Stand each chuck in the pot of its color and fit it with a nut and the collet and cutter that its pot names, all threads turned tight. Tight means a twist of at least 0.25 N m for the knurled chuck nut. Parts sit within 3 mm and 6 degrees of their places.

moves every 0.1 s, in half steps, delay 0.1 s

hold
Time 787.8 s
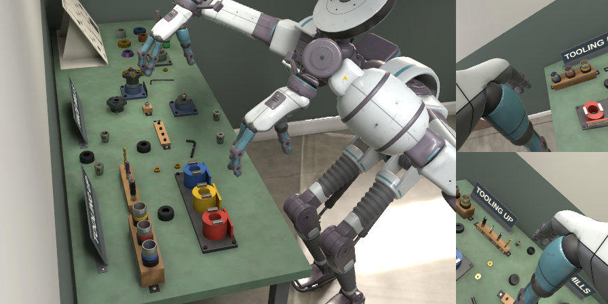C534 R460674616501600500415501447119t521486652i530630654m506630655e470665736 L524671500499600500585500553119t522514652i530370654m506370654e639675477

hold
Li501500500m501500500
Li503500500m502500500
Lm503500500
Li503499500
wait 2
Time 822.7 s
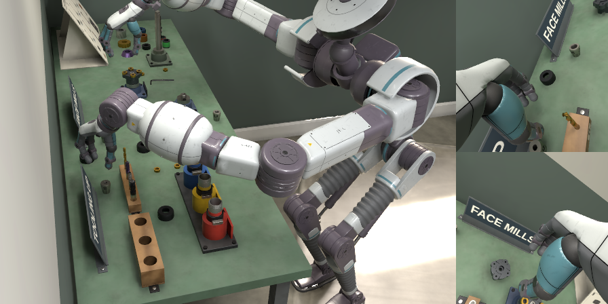C534 R413699692500600500402500480062t522517653i530599655m506600654e506684783 L413734575500600499579500439045t521474653i533410655m509409655e538698525

L503512492
L501504498500506500500
hold
hold
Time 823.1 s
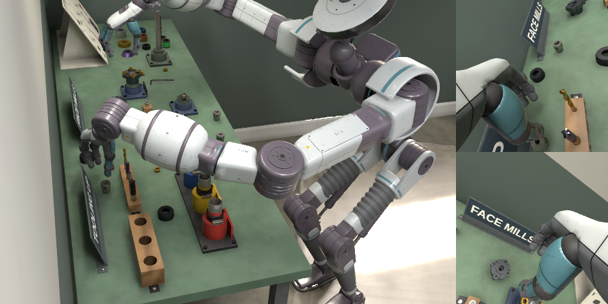C534 R412699692500600500402500480062t522517653i530599655m506600654e506684782 L414737574500600500572500430045t521474653i533410655m509409655e537700526

L501486496501506498500
L504472489501518498500
L513482469500532500500
L522506449500540500500
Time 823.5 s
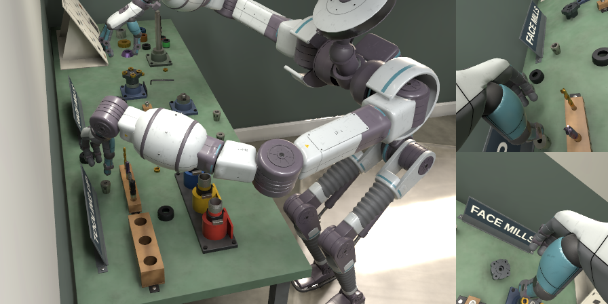C534 R412699692500600500402500480062t522517653i530599655m506600654e506684782 L415733572500600500565500424045t521474653i533410655m509409655e536698527

L519520452501532498500
L511520470501520498500
L504514489
hold
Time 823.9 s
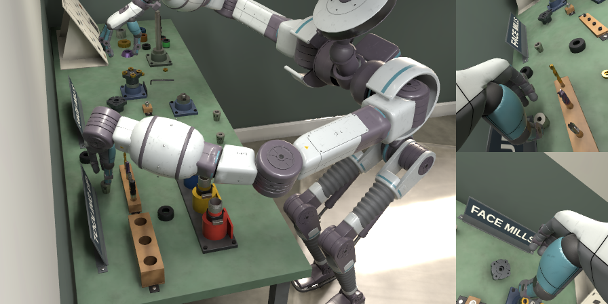C534 R412699692500600500402500480062t522517653i530599655m506600654e506684782 L418736564500600500549500413045t521474653i533410655m509409655e536700528

hold
L501498498500500500500
L501500498
L500502500t500497500i500502500m500503500
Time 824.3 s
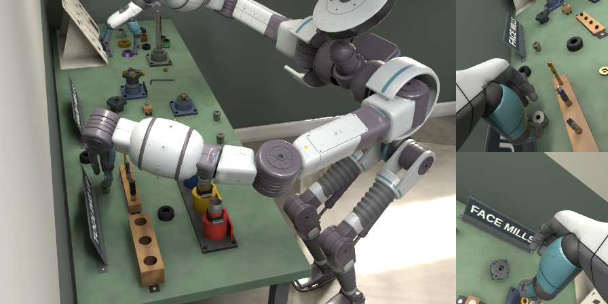C534 R413699692500600500402500480062t522517653i530599655m506600654e506684783 L418737564500600500548500412045t521474653i533410655m509409655e536700528

L503508499t500494500i500505500m500506500
L503516497i500505500
L501526496t500495500i500505500m500506500
L501530498t500496500i500505500m500506500
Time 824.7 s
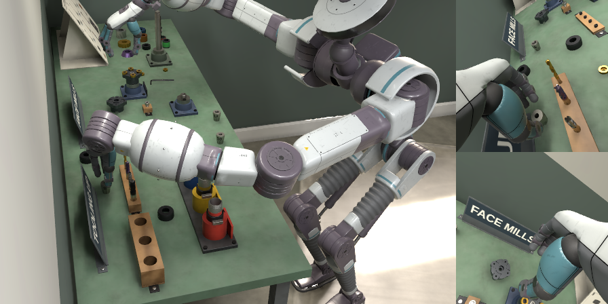C534 R412699692500600500402500480062t522517653i530599655m506600654e506684783 L419738564500600500548500412036t522470653i533414655m509414655e537701527

L500526500t500496500i500505500m500506500e503506497
L500518500t500496500i500505500m500506500e501502498
Lt500496500i500505500m500506500
Lt500495500i500505500m500506500
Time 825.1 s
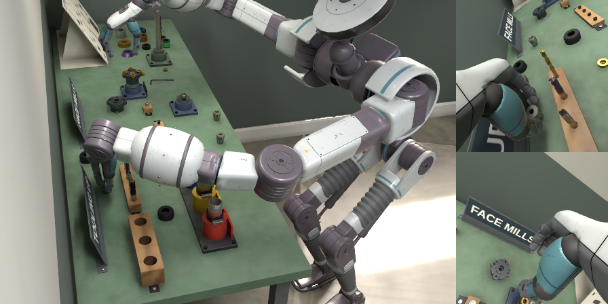C534 R412699692500600500402500480062t522517653i530599655m506600654e506684783 L419744563500600500548500412024t522465653i533420655m509422655e537703527

Lt499500500i500506500m500500499
Lt500496498i500502499m500502498
Lt501489497i499503498m500505497
Lt501486496i499503498m500507498
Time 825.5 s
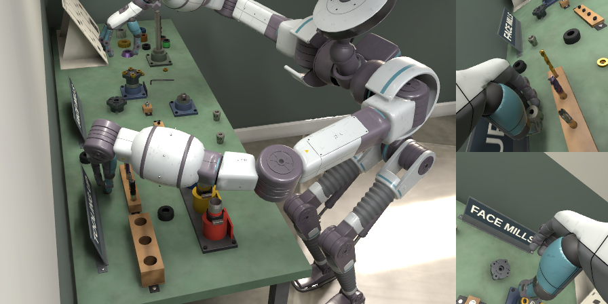C534 R412699692500600500402500480062t522517653i530599655m506600654e506684783 L419744563500600500548500412021t521465653i534423655m509424654e537703527

hold
Li499505499
Lt500489498
hold
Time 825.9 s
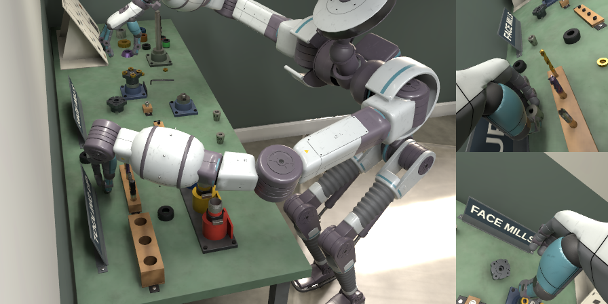C534 R412699692500600500402500480062t522517653i530599655m506600654e506684783 L419744563500600500548500412019t522463653i534422654m509424655e537703527

L500498500
L502486501
L506468502500494500500
L528440506498474499500
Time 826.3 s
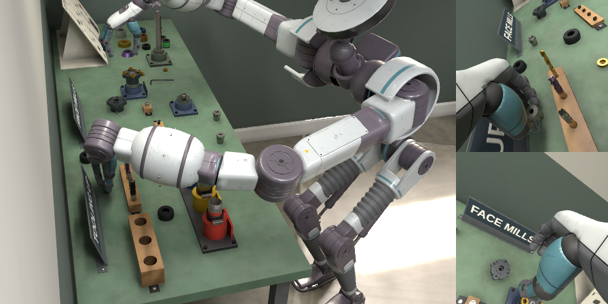C534 R412699692500600500402500480062t522517653i530599655m506600654e506684783 L419743563500600500548500412019t522463653i533423655m509424655e537703527

L554420509498454499500
L581424510499444502500t500487496i499506498m499507497e587474397
L596438515501442503500t501485496i499507498m499508497e594472402
L606454518502440501500t501484495e594474415
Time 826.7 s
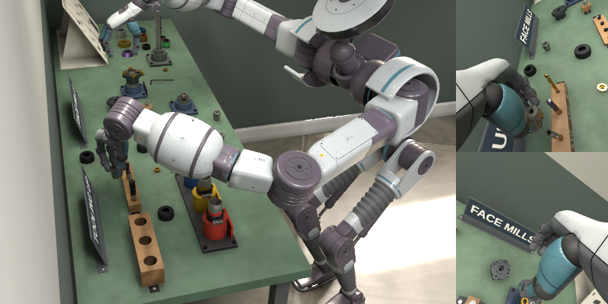C534 R412699692500600500402500480062t522517653i530599655m506600654e506684783 L428729565500600498571499429019t522463653i533423655m509424655e549698513

L610460520503438499500i499508498e587468429
L616464520503436499500e578464441
L622464522503434499500e571460451
L620464521501436498500e555458464
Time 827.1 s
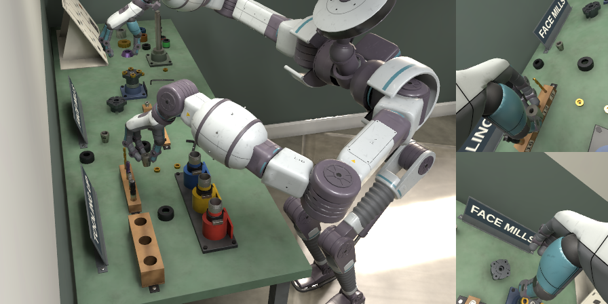C534 R412699692500600500402500480062t522517653i530599655m506600654e506684783 L455719570500600499596500473018t522462653i534423655m509424655e571690494

L614466519501438498500e538462477
L596472517501452498500e526466486
L574480513499472497500
L548488509499488497500
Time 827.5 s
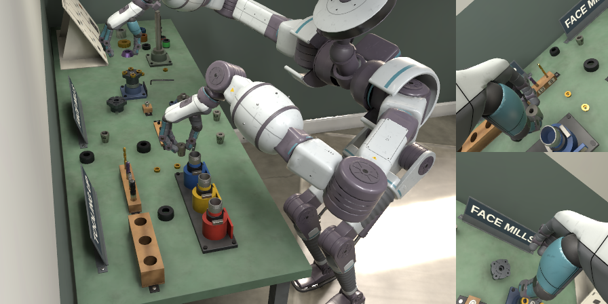C534 R413699692500600500402500480062t522517653i530599655m506600654e506683783 L477713573499600500599501512018t522462653i534423655m509424655e578683490

L526500505
Lt499486496m500509496
L500502500
L500500500
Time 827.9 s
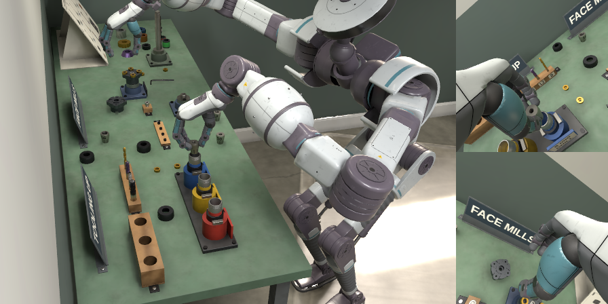C534 R412699692500600500402500480062t522517653i530599655m506600654e506684783 L482712574499600500599501515018t522462653i534423655m509424655e579683490

hold
L500498500501500498500
hold
hold
